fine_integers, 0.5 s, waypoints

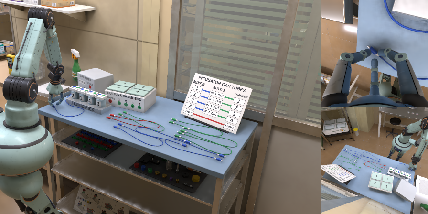R 312 313 34, 1 26 -97, -8 -96 -26, 20, tips 0 -17 146, 16 9 146, -16 9 147. Base. Camera -603 -1427 897, 67 62 -42, 69 -72 5
31235,31278,3427,-28788,1114,-62,1979,0,-1748,14630,1556,916,14635,-1566,917,14672,0,0,0

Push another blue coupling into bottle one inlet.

31199,31672,2491,-28684,2767,-266,2004,0,-1772,14639,1562,909,14622,-1559,924,14623,6,-20,0
